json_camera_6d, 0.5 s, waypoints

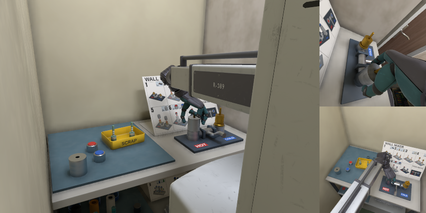R 152 63 988, -3 96 28, 100 4 -6, 68, tips 16 5 122, 24 89 123, 6 89 123, -8 29 69, -17 31 61. Base. Camera 433, 2 -96 -28
{"arm": {"position": [0.152, 0.063, 0.988], "rotation": [0.073, -0.274, 0.959, 0.997, 0.044, -0.063], "gripper": 0.068, "thumb": [0.016, 0.005, 0.122], "index": [0.024, 0.089, 0.123], "middle": [0.006, 0.089, 0.123], "ring": [-0.008, 0.029, 0.069], "little": [-0.017, 0.031, 0.061]}, "base": [0.000, 0.000, 0.000]}

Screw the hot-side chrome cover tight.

{"arm": {"position": [0.150, 0.063, 0.986], "rotation": [-0.786, -0.193, 0.588, 0.618, -0.203, 0.759], "gripper": 0.068, "thumb": [0.015, 0.006, 0.122], "index": [0.023, 0.090, 0.123], "middle": [0.006, 0.089, 0.123], "ring": [-0.009, 0.031, 0.077], "little": [-0.018, 0.032, 0.068]}, "base": [0.000, 0.000, 0.000]}
